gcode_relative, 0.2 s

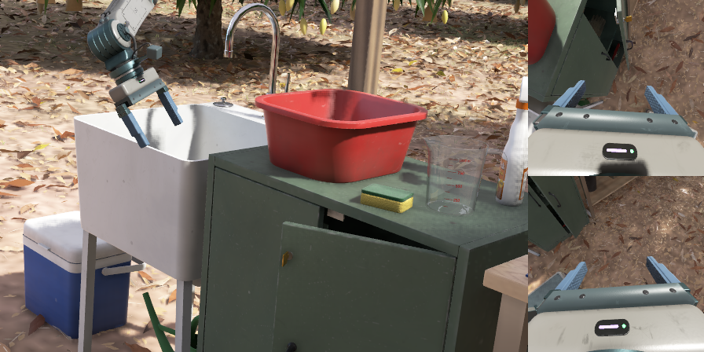R 538 -305 941, 51 54 -67, 76 -65 6, 110. L 349 460 1018, 43 34 -84, 29 -93 -23, 110. Camera 1770 -623 1444, -69 67 -27, 68 73 8

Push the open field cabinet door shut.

T1 G91 G1 X-0.6 Y0.2 Z-21.6
T2 G91 G1 X0.4 Y-0.5 Z-22.1
